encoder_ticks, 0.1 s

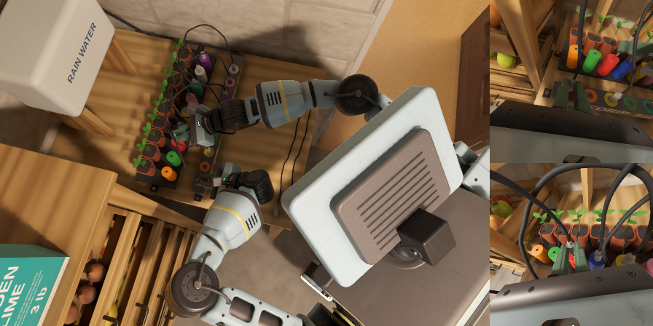R joints 130 1 -110 57 -81 19 11, 733 124 112, 58 65 -50, 75 -66 0, 12. L joints 140 22 -120 113 -134 93 124, 596 169 71, 76 41 -51, 47 -88 -1, 12. Torso joints 353. Base. Camera 320 202 1030, 22 -16 -96, -73 -68 -5
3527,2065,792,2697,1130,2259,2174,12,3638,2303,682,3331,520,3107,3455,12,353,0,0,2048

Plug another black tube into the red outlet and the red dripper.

3518,2062,792,2690,1129,2254,2169,0,3620,2302,676,3322,506,3099,3461,0,353,0,0,2048
